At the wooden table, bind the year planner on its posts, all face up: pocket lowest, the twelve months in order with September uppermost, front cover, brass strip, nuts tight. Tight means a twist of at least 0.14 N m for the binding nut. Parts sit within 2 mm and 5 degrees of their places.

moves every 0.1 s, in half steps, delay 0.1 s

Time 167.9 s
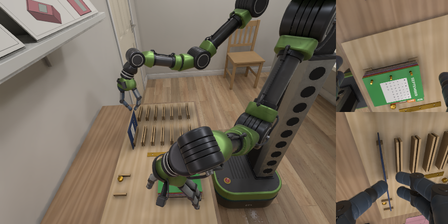C538 R445618421512594467599488502011t500486645i512513646m488513646e533581475 L493618312500600502406500534126t500575645i512426647m488426647e564603358

R500548504
R503544504
R501528503
hold
hold
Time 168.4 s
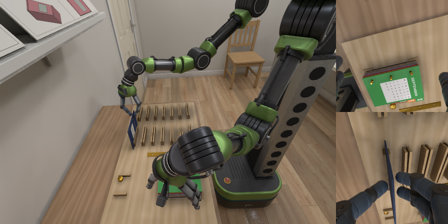C538 R444627421511594468599489503011t500486645i512513646m488513646e534582476 L493618312500600502406500534126t500575645i512426647m488426647e564603358

R504500502
hold
R504498502
Rt500504500i500496500m500495500
hold
Rt500505500i500496500m500495500
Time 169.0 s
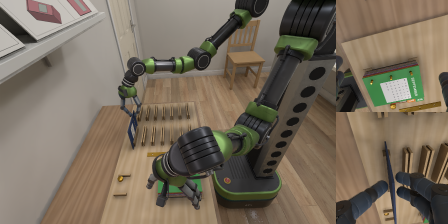C538 R444628421511594467599490503007t500487645i512512646m488511647e534583476 L493618312500600502406500534126t500575645i512426647m488426647e564603358

Rt500505500i500496500m500495500
Rt500505500i500496500m500495500
Rt500499500i500495500m500500499
R504486502t500504498i500497499m500496498
R504468502t500513494i500492496m500490496
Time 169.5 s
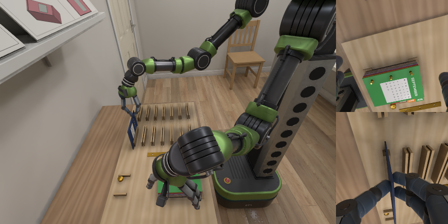C538 R444627421511594467599490503000t500491646i512508647m488508647e534583476 L493618312500600502406500534126t500575645i512426647m488426647e564603358

R501438503498502499500t500520489i500488493m500485493
R503412504496504495500t500521488i500486492m500484492
R517398493488512489500t500520489m500483492
R544404476477524479500i500485493
R574428455468534470500t500519490
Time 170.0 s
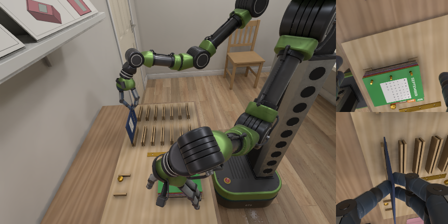C538 R445613420513592463599486499000t500493644i512507646m488507647e533580476 L493618312500600502406500534126t500575645i512426647m488426647e564603358

R595460440462540464500
R607486430459544462500
R616500426457544461500
R617506424457544461500
R619506425459542462500
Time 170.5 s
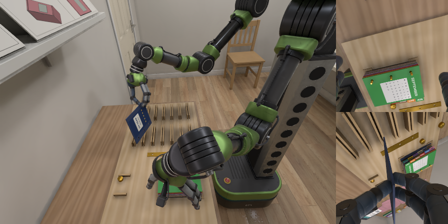C538 R463606408518576438590462480000t500493645i512507646m488507647e541590476 L493618312500600502406500534126t500575645i512426647m488426647e564603358

R619508425459542462500
R619508425459542462500
R617508424457544461500
R617508424457544461500
R617508424457544461500
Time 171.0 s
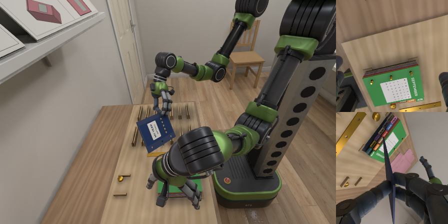C538 R490607389509546412565430470000t500493644i512507646m488507647e563607478 L493618312500600502406500534126t500575645i512426647m488426647e564603358

R615510423459542462500
R609516422459542462500
R598522421459544462500
R579540420458544464500
R552560414456544463500
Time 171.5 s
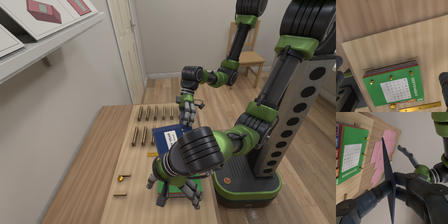C538 R510610373490521403537410477000t500493644i512508646m488507647e578614481 L493618312500600502406500534126t500575645i512426647m488426647e564603358

R525582418461540466500
R499596429466534471500
R489596449477524479500
R490582472486514488500
R494556490
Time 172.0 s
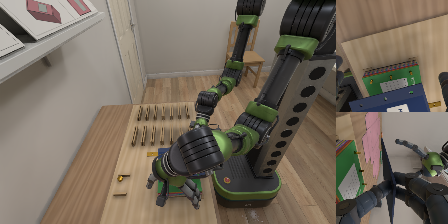C538 R515626356466501406511401495000t500493644i512508646m488507647e584615480 L493618312500600502406500534126t500575645i512426647m488426647e564603358

R500530500
R501510503
hold
hold
hold
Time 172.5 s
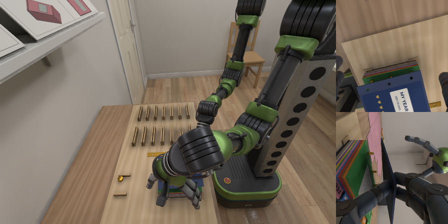C538 R514633355464499407508400498000t500493644i512508646m488507647e584615479 L493618312500600502406500534126t500575645i512426647m488426647e564603358

R501508503498504504500
R501516503495506504500
R502520501494506506500
R501518503
R501516503
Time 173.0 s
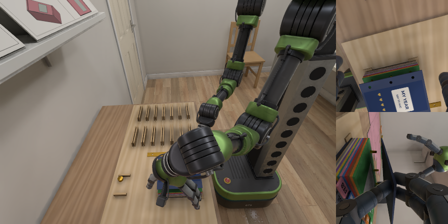C538 R514636355461496408510401499000t500493644i512508646m488507647e585615479 L493618312500600502406500534126t500575645i512426647m488426647e564603358

R501514503
R502512501
R502510501
R502506501504500500500
R502500501511500501500
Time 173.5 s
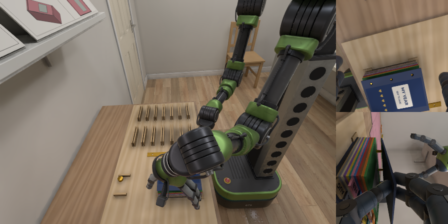C538 R514639355461496408511401500000t500493644i512508646m488507647e585615479 L493618312500600502406500534126t500575645i512426647m488426647e564603358

R502494501513500500500t500518490i500484492m500483491
R502492501511500501500
hold
R502496501
hold
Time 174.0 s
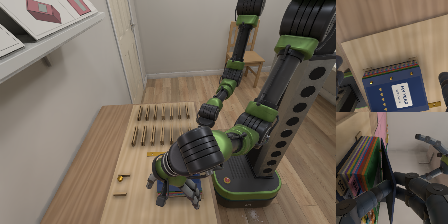C538 R514639355461502408511401493000t500493644i512508646m488507646e585615478 L493618312500600502406500534126t500575645i512426647m488426647e564603358

hold
R502500501t500509496i500492497m500491496
R502504501501500498500t500500501i500499500m500499500
R502504501504500497500t500499500i500501500m500502500
R502500501507498495500t500498500i500503500m500503500
R501494498512494490500t500497499i500504499m500504499
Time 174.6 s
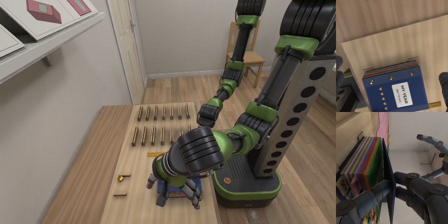C538 R514639355461505408510401491001t500491645i512510647m488509647e584615477 L493618313500600502406500534126t500575645i512426647m488426647e564603358

R500492500516492486500t500497500
R499492502520492483500t500497500i500502500
R502494510520492483500
R507496522515494488500
R513498536511498492500
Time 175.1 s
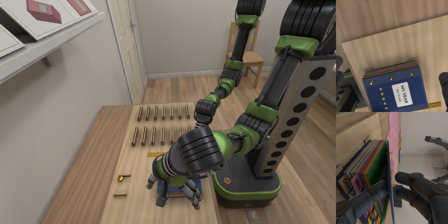C538 R514639356467520408500402479008t500487645i512513646m488512646e581613475 L493618312500600502406500534126t500575645i512426647m488426647e564603358

R515498540506500497500
R514498537505500498500
R509498525
Rm500501501
hold
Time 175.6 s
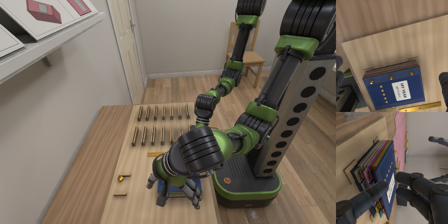C538 R516639362468524408499403475009t500487645i512513646m488512646e583615479 L493618313500600502406500534126t500575645i512426647m488426647e564603358

Rt500499500m500501500
Rm500501500
Ri500501501
R504496502 L503494504
R504486502e498488499 L504486502e498488499
R504474502e498474499 L502474501e498474499
R501458503e498458499 L502458501e498458499
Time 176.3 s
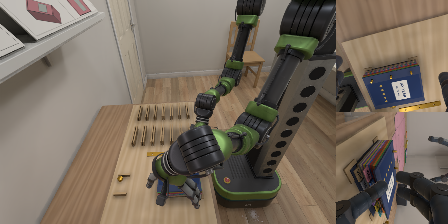C538 R516637362468524408499403475011t500486645i512514647m488513647e584614479 L493616312500600502406500534126t500575645i512426647m488426647e564602358

R501446503e498450499 L501446503e498448499
R501434503e497446496 L503434504e496442495
R502436501e497446496 L503436504e497444496
R502442501e499446497 L504440502e497444496
R502446501e498446499 L502444501e498446499
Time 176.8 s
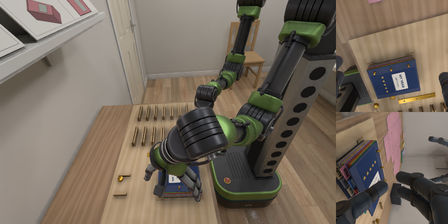C538 R516626362468524408499403475011t500486645i512514647m488513647e584605479 L493605313500600502406500534126t500575645i512426647m488426647e564593358

R504446502e498446499 L502444501e498444499
R503444504e498446499 L501444503e498444499
R503444504e498446499 L503444504e498444499
R501444503e498446499 L503444504e498446499
R502444501e497446496 L504444502e498446499
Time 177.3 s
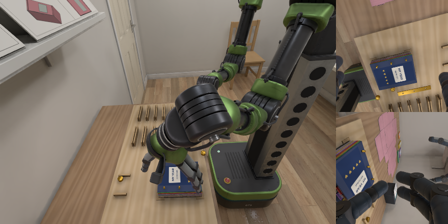C538 R516614362468524408499403475011t500486645i512514647m488513647e584592479 L493593312500600502406500534126t500575645i512426647m488426647e564579358

R502446501e499446497 L502446501e498446499
R502446501e499446497 L502446501e498446499
R502448501e498446499 L502448501e500446500
R503446504e498446499 L503446504e500446500
R503446504e498446499 L503446504e500446500
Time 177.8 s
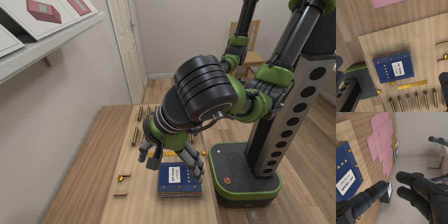C538 R516603362468524408499403475011t500486645i512514647m488513647e584580479 L493582312500600502406500534126t500575645i512426647m488426647e564568358

R503452504e498446499 L503452504e502448501
R502464501e498454499 L503464504e502456501
R502480501e498470499 L504478502e502472501
L502490501
hold
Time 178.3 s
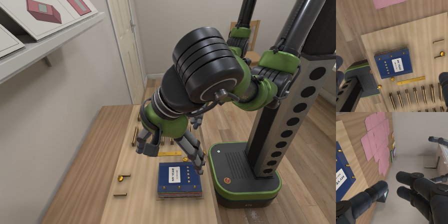C538 R516596362468524408499403475011t500486645i512514647m488513647e584572479 L493575312500600502406500534126t500575645i512426647m488426647e564561358

hold
hold
hold
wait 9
R503484511 L502504510500504500500t500497500i500504500m500504500
R505468521 L501510516500508500500t500488500i500512500m500512500
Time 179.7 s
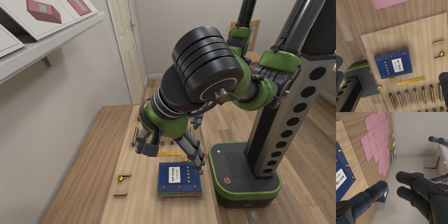C538 R516595362468524408499403475011t500486645i512514647m488513647e584572480 L493575312500600502406500535126t500574646i512427647m488427647e564561358

R504444539 L500520525500512500500t500488500i500512500m500512500
R500426556500502500500 L498526533500516500500t500489500i500511500m500511500
R483430579500504500500 L498534542500520500500t500489500i500511500m500511500
R465446597501506498500 L496542550499526502500t500489500i500511500m500511500
R445470609501510498500 L494550558499530502500t500489500i500511500m500511500
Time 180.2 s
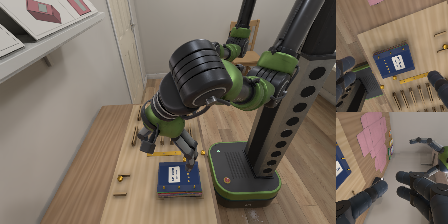C538 R515584372467525409498403474011t500486645i512514647m488514647e585574484 L492581318501600502410500544096t500557646i512444647m488444647e565562361

R434488612502512496500 L491556563499532502500t500489499i500511498m500511498
R432500616502512496500 L492560566500534500500t500489495i500511494m500511494
R433504618499512497500 L492562566500536500500t500489490i500512488m500512488
R438504621499514497500 L494562567500536500500t500487485i500512486m500512486
R443504624499514497500 L494562567500536500500t500489488i500511490m500511490
